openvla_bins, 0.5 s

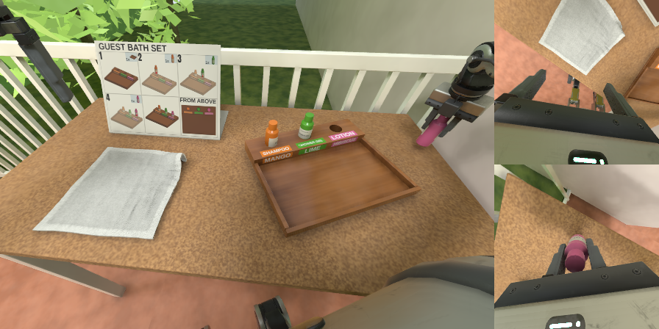R 558 -107 579, 17 57 80, 56 61 -56, 36. L -318 -89 263, 0 67 74, 95 -24 22, 110. Base. Head -19 48. Camera 436, 0 -67 -74

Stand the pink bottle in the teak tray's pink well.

64 93 112 128 128 128 78 128 128 128 128 128 128 255 128 128 128 128 128
